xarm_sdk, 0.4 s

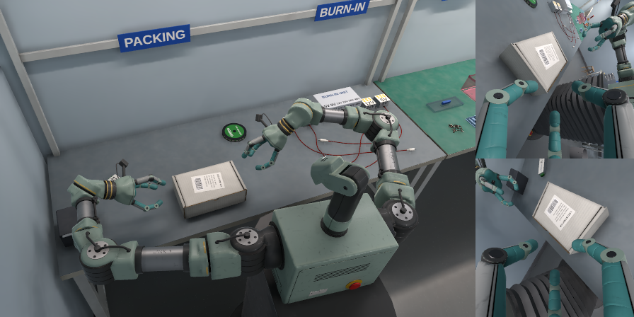R 450 82 1003, -10 70 -71, 10 -70 -71, 60, tips 0 -38 147, 33 19 147, -33 19 147. L 404 422 961, 12 -90 -42, 5 -42 91, 60, tips 0 38 147, 33 -19 147, -33 -19 147. Base. Camera -418 410 2006, 64 -20 -74, -24 -97 5
right.set_servo_cartesian([449.6, 82.4, 1002.5, -135.0, 0.0, 7.9])
right.set_gripper_position(358)
right.move_thumb(0.0, -37.8, 146.8)
right.move_index(32.8, 19.2, 146.5)
right.move_middle(-32.8, 18.9, 146.7)
left.set_servo_cartesian([403.8, 421.9, 961.4, 115.1, -0.4, 7.7])
left.set_gripper_position(357)
left.move_thumb(0.0, 37.9, 146.5)
left.move_index(32.9, -18.9, 146.8)
left.move_middle(-32.6, -18.9, 146.8)
base.move(0.0, 0.0, 0.0)

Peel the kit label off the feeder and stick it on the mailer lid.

finish()
